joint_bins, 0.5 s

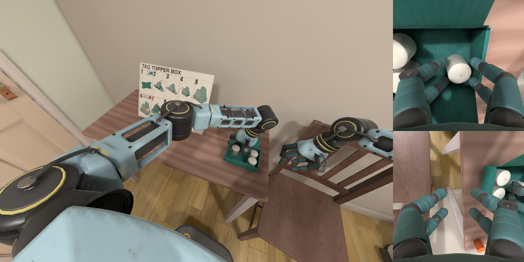R joints 104 41 -120 86 -64 63 121, 528 -173 91, -2 26 -97, -7 96 26, 36, tips 19 -26 131, 19 26 131, -19 26 131, -19 -26 131. L joints 80 1 -93 56 76 -93 -31, 532 32 42, -1 23 -97, -5 97 23, 33, tips 19 25 131, 19 -25 131, -19 -25 131, -19 25 131. Torso joints 669. Base. Head 27 48. Camera 125 35 567, 59 31 -74, 46 -89 0

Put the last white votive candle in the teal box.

128 128 128 128 128 128 128 81 128 128 128 128 128 128 128 128 128 128 128 128 137 135 135 142 132 116 132 80 128 128 128 128 126 128 128 128 128 128 129 128 128 128 128 128 128 128
